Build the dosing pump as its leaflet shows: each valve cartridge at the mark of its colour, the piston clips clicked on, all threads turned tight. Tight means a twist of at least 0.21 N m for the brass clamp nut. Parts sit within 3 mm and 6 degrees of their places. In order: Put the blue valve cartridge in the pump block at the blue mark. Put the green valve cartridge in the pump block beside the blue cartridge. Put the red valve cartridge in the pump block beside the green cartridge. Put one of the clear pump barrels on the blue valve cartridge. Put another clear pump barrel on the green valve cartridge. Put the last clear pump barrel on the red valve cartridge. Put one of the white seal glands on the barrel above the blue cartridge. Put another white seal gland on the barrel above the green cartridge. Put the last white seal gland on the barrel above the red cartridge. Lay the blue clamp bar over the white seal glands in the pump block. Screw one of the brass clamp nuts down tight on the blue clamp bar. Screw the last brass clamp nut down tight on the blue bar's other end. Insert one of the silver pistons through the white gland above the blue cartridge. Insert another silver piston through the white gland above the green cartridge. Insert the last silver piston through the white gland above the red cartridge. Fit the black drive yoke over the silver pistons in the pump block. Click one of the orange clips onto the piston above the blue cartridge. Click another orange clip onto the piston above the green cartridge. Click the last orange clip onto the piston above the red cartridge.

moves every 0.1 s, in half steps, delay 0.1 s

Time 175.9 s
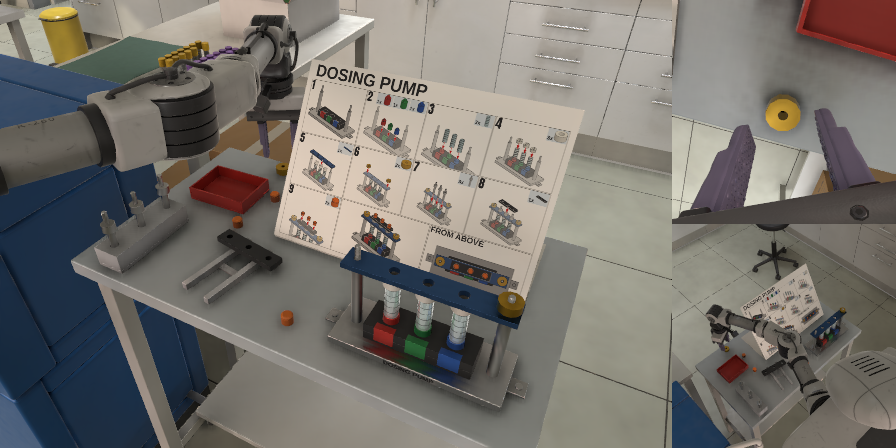C538 R470634484500600499400500498046e451571396

R502514501
R501526503502500501500
R501536503
R502536501
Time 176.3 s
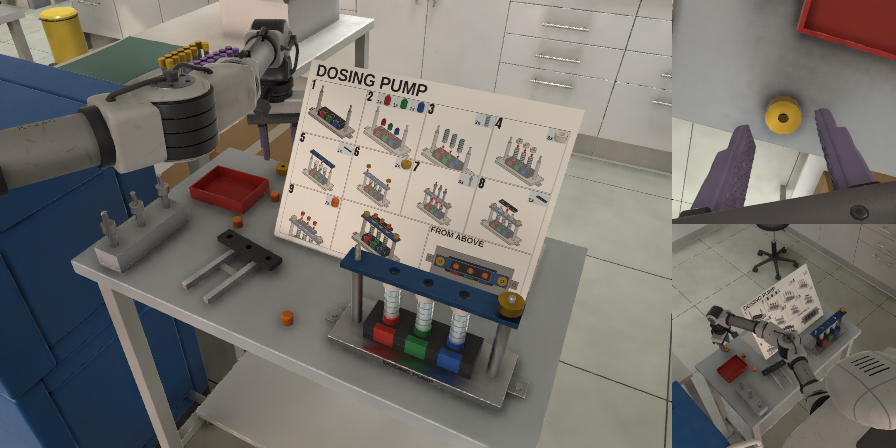C538 R471637484500600500400500498046e450574396

R502530501
R500524500500500500475
R500516500
R500508500
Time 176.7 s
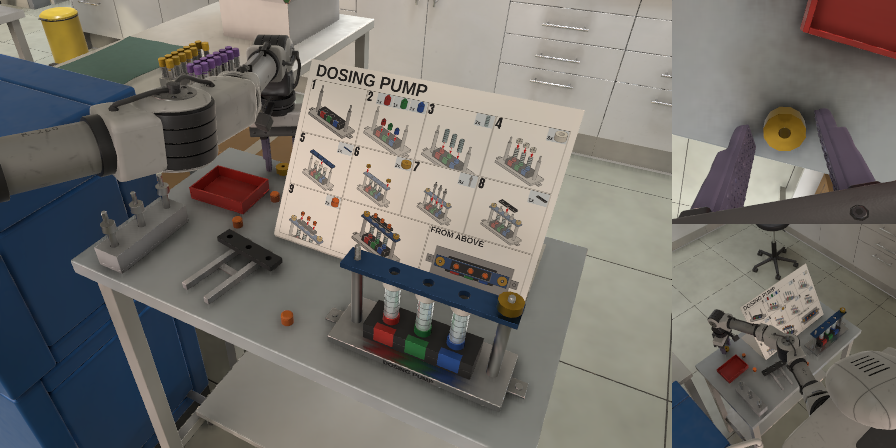C538 R471643484500600500400500499046e450576397

R500502500
hold
hold
hold
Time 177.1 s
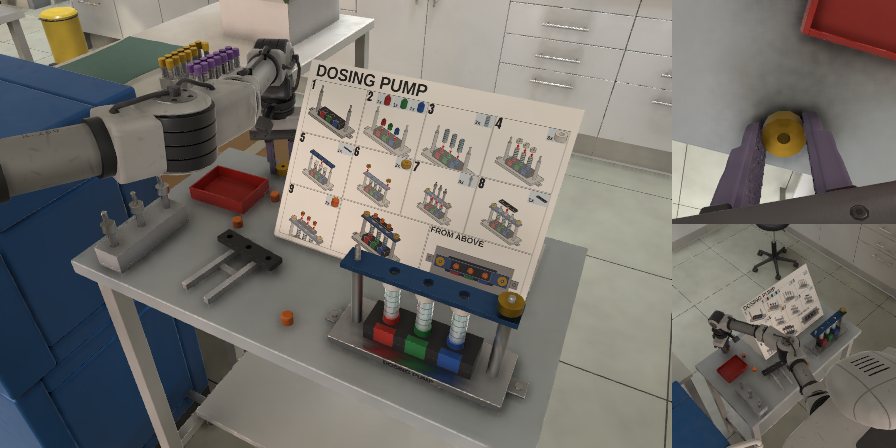C538 R471644484500600500400500498027e450577397

hold
R500486500
R499470497500498500500e506478495
R495452490500490500500
R490442478499482502500
